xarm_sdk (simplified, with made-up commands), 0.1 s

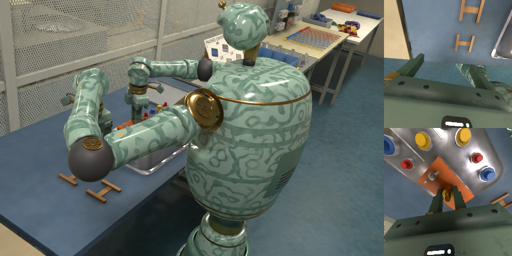R 455 45 131, 0 0 -100, -92 38 0, 24. L 294 383 211, 0 0 -100, 0 -100 0, 110. Base. Camera -458 963 839, 50 -72 -48, -76 -63 15
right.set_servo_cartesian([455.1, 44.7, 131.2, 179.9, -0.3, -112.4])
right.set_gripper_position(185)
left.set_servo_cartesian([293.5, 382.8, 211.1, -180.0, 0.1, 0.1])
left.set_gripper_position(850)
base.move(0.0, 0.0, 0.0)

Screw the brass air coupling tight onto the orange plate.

right.set_servo_cartesian([456.0, 44.1, 130.8, 179.9, -0.3, -112.2])
right.set_gripper_position(301)
left.set_servo_cartesian([293.9, 382.8, 211.0, -179.9, 0.1, 0.1])
